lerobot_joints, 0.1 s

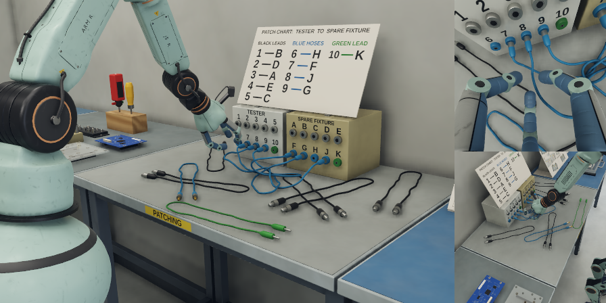R joints -14 25 118 32 -16 115, 568 110 90, 68 4 -74, -53 -67 -52, 28, tips 0 -21 146, 19 11 147, -19 11 147. Torso joints 272. Base. Camera -370 -846 415, 67 69 -26, 71 -70 -4
{"j1.pos": -13.5, "j2.pos": 25.3, "j3.pos": 117.9, "j4.pos": 32.1, "j5.pos": -15.8, "j6.pos": 115.3, "grip.pos": 20, "thumb_x.pos": 0.0, "thumb_y.pos": -21.2, "thumb_z.pos": 146.4, "index_x.pos": 19.3, "index_y.pos": 10.8, "index_z.pos": 146.6, "middle_x.pos": -19.5, "middle_y.pos": 11.1, "middle_z.pos": 147.0, "t1.pos": 272.0, "forward.pos": 0.0, "left.pos": 0.0, "turn_left.pos": 0.0}

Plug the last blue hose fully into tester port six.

{"j1.pos": -11.7, "j2.pos": 23.0, "j3.pos": 117.5, "j4.pos": 31.2, "j5.pos": -7.1, "j6.pos": 102.1, "grip.pos": 19, "thumb_x.pos": 0.0, "thumb_y.pos": -21.1, "thumb_z.pos": 146.3, "index_x.pos": 19.3, "index_y.pos": 11.3, "index_z.pos": 147.1, "middle_x.pos": -18.9, "middle_y.pos": 10.9, "middle_z.pos": 146.8, "t1.pos": 272.0, "forward.pos": 0.0, "left.pos": 0.0, "turn_left.pos": 0.0}
